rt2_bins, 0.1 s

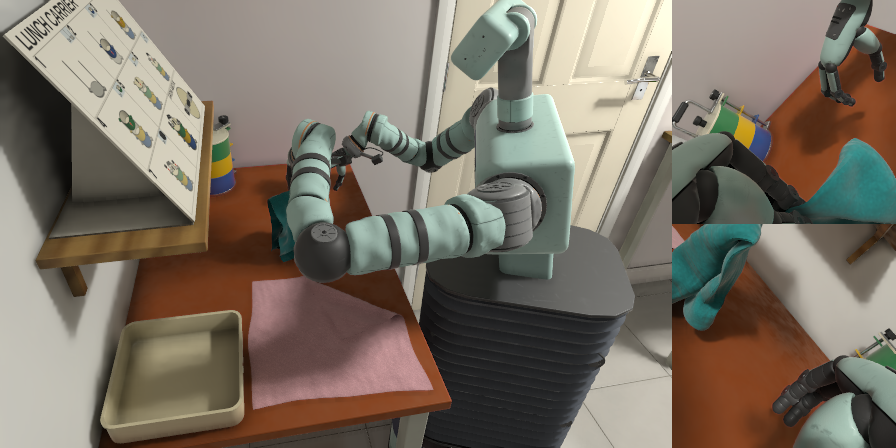R 492 -141 66, 17 7 -98, 87 47 18, 38, tips 12 14 104, 18 65 105, 3 65 105. L 518 41 160, 10 3 -99, -62 79 -4, 0, tips 12 -29 106, 18 -39 105, 4 -39 105. Base. Camera 216 927 753, 18 -78 -59, -97 -23 1

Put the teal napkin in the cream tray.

0 128 128 128 128 128 128 136 128 128 128 128 128 128 128 128 128 129 141 131 127 124 142 255 128 128 128 128 128 128 128 128 128 128 128 128
